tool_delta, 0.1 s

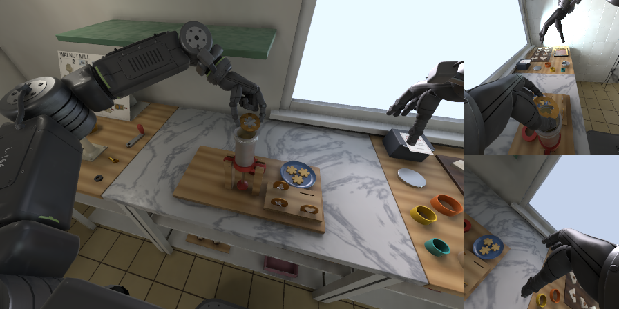R 344 220 300, 0 100 0, 25 0 97, 81, tips 13 -10 103, 18 89 104, 3 90 105, -11 90 102, -24 88 86. L 43 255 365, 16 84 -52, -96 1 -27, 31, tips 13 -9 105, 12 -67 105, 5 -38 52, -9 -36 47, -18 -35 43. Base. Head 14 46. Camera 1360, 0 72 70, 100 0 0

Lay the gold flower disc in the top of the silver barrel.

R499500500500500500500 L496505502499501499485t500491500i501509499m500500500r500501501l501501501 B500500500
